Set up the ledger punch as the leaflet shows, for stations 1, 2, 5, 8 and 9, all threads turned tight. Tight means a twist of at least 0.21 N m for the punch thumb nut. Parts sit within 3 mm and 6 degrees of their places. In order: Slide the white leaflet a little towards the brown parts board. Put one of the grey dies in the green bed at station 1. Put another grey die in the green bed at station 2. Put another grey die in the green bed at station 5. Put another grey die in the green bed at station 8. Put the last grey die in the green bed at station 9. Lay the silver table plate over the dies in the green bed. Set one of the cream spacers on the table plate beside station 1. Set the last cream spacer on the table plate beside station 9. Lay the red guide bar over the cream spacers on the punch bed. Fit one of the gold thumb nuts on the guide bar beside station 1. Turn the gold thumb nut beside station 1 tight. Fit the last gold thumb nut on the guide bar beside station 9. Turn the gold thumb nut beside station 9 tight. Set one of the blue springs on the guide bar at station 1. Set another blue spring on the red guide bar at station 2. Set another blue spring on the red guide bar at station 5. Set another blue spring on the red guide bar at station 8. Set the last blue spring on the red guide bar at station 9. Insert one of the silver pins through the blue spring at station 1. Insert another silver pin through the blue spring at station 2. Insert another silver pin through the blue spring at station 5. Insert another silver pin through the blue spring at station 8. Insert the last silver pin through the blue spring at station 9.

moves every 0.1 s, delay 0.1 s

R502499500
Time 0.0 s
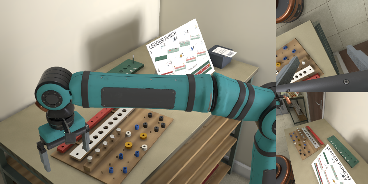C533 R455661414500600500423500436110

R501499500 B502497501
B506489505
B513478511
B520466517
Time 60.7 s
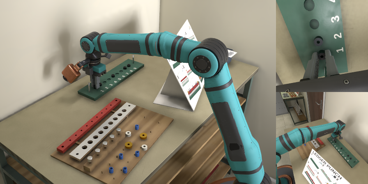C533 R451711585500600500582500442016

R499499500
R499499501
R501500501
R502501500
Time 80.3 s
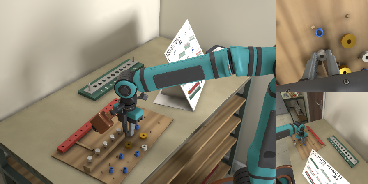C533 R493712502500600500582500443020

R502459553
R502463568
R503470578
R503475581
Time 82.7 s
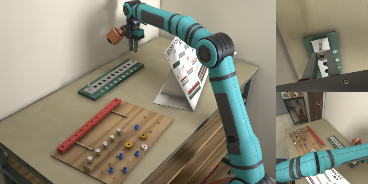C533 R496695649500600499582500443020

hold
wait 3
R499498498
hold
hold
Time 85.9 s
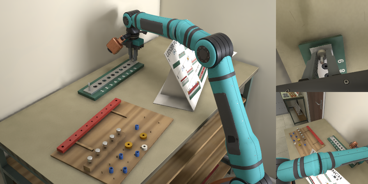C533 R496708649500600500582500443020

R501503499
hold
hold
hold
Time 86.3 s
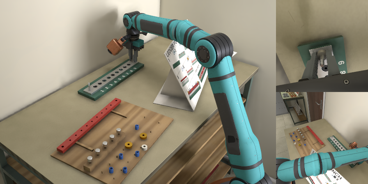C533 R496709649500600500582500443020

R500499499500500500514
hold
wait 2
R500494498
R500488498
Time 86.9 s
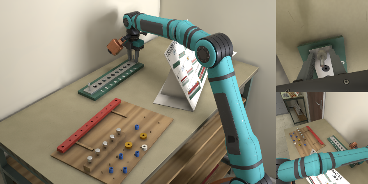C533 R496709649500600500582500443034

R500479498
R500472499
R501465491
R502460477
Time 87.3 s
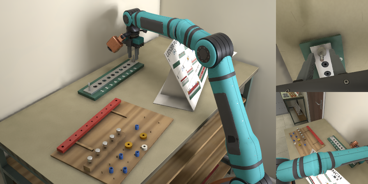C533 R496704649500600500582500443034

R503460457500502500500
R504464438500504500500
R506471426500506500500
R506477420500507500500
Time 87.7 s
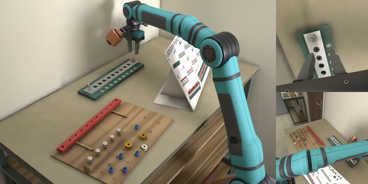C533 R496691638500600500581500441034

R507482418500508500500
R506486418500509500500
R507488417499509500500
R507490417499510500500
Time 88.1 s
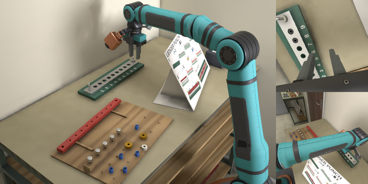C533 R499685610500600501575500434034

R507492416499510500500
R507494416499510500500
R507496416499510500500
R507498417499510500500
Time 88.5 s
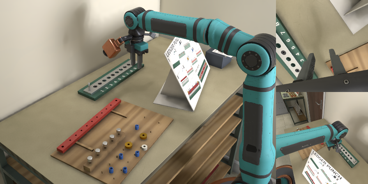C533 R501682581500600500567500425034

R506500417500511500500
R506501417500511501500
R507502417499511501500
R507504417499510501500
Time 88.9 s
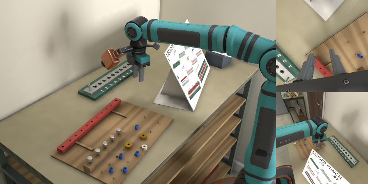C533 R503682553501600501557500418034

R507507417499510500500
R506510417499509500500
R507513418499509500500
R507517419499508500500
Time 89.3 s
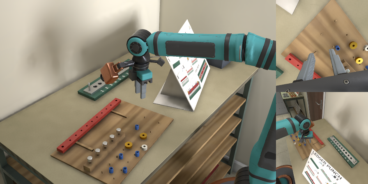C533 R506684524500600501546501411034

R507522421499508500500
R506528423499507501500
R505534433499506501500
R504539447
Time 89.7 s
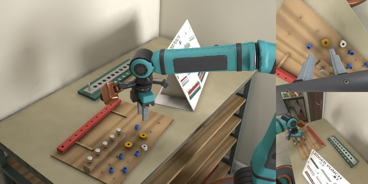C533 R508692497501600501537501407034

R503538465
R501532480
R501521491
R500510497
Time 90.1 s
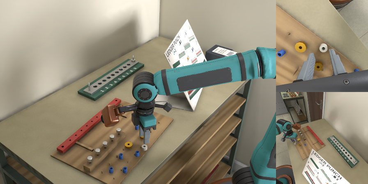C533 R509705482500600501534501406034

R501503499499500500500
hold
hold
hold
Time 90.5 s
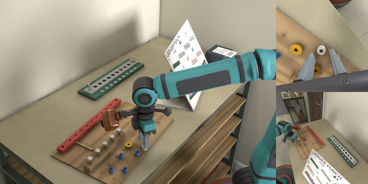C533 R509708481500600500534500406034

hold
R501499501
R502499501
hold
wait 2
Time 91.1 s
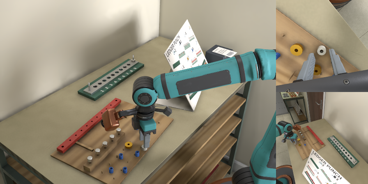C533 R509708482500600500534500406034

R501504500
R501509500
R501513500
R501513500
R501510500
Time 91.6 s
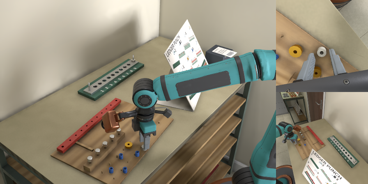C533 R509710482500600500534500406034

R501507500
R501503500
R501502500500500500466
R501500500
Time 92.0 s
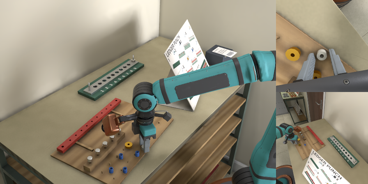C533 R509714482500600500534500406034

hold
hold
hold
hold
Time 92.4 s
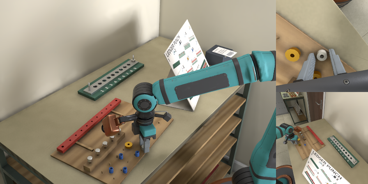C533 R509714482500600500534500406024

R501498500
R501492499
R500483501
R493470511500499501500
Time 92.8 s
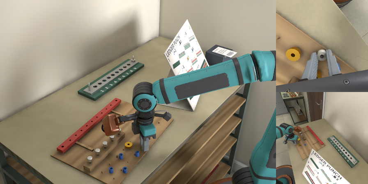C533 R509713482500600500534500406021

R485460524500497500500
R473460541500494500500
R465465553500492500500
R459474562501489500500
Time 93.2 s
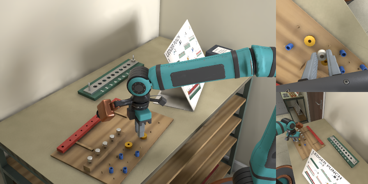C533 R503700491500600499539499408021

R457479565501487500500
R457484566501486500500
R456488567501485500500
R456490567501485500500
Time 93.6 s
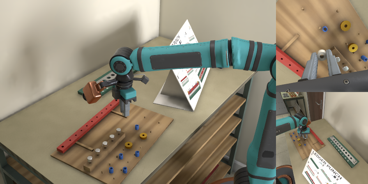C533 R488693513500600499552499415021

R456492568501484500500
R456494568501485500500
R456496568501485501500
R456498567501486500500
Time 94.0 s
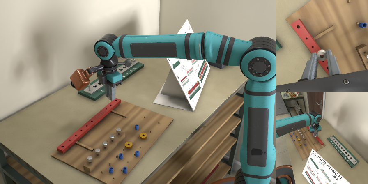C533 R472691536500600499567499426021

R456499567501486500500
R456502566500487500500
R457504565500489501500
R462507557500492501500
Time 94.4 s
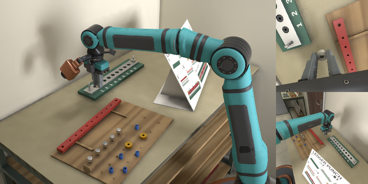C533 R456691559500600499578499438021

R468509548501495500500
R478511534501497500500
R487511521
R495507510
